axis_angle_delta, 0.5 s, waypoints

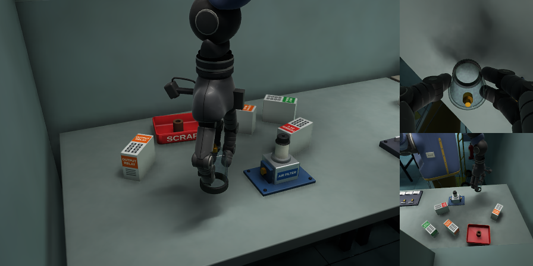R 507 231 112, 1 0 -100, 54 -84 0, 40, tips 0 -32 176, 15 30 178, -15 31 178. Camera 85 582 482, 70 -53 -48, -61 -79 -1

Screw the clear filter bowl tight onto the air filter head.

position: -0.1 -4.0 6.3; rotation: 0.01 0.03 1.00 19.9; gripper: 2.6; thumb: 0.0 1.3 -0.4; index: 0.0 -1.1 -0.3; middle: 0.0 -1.0 -0.3
